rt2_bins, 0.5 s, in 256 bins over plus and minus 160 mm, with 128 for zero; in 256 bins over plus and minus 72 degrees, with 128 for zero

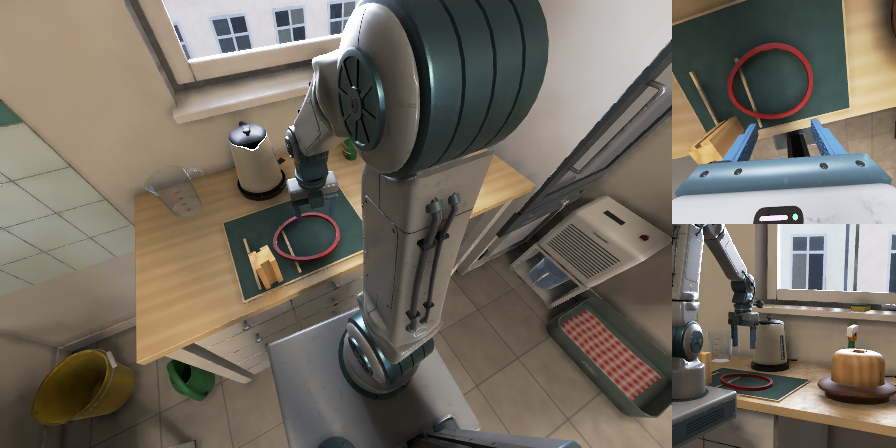R 405 13 176, 2 -1 -100, -10 -99 1, 75. Base. Head -22 53. Camera -8 122 696, 56 -23 -80, -37 -93 0

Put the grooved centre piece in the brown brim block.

0 102 222 121 128 127 154 80 128 128 128 128 128
